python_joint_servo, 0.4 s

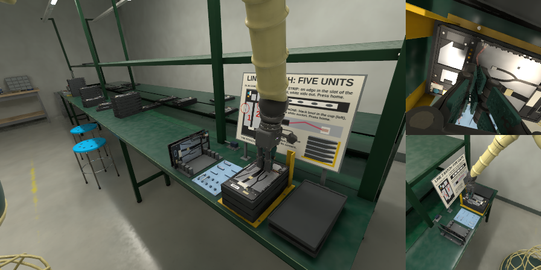R joints 121 27 4 90 -24 -31 -80, 776 -418 103, 1 8 -100, -98 18 0, 4. Torso joints 726. Camera 192 -614 503, 71 57 -41, 59 -80 -9
arm.servo_j([2.105, 0.464, 0.070, 1.578, -0.413, -0.543, -1.402])
arm.gripper.move(0.004)
torso.move(0.726)

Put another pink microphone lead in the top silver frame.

arm.servo_j([2.098, 0.465, 0.072, 1.574, -0.414, -0.541, -1.402])
arm.gripper.move(0.001)
